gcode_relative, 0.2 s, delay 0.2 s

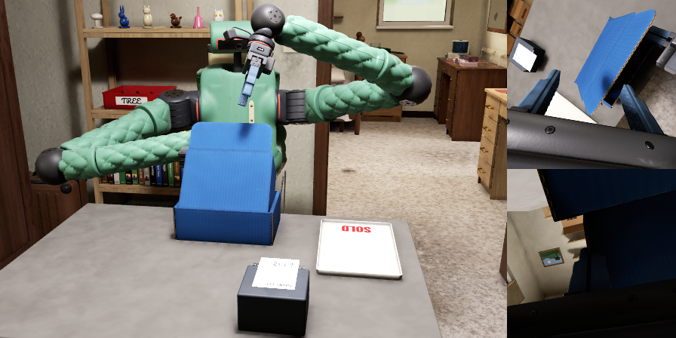R 765 -123 135, 96 -19 -18, 20 98 1, 2. L 775 21 338, 45 -30 -84, -90 -13 -43, 78. Base. Camera 2054 12 550, -95 2 -30, 2 100 -1

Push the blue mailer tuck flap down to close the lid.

T1 G91 G1 X0.1 Y-0.8 Z-0.2 A0.0 B0.0 C0.0 S0.0
T2 G91 G1 X0.8 Y-9.1 Z-25.0 A1.3 B0.2 C-4.0 S78.3
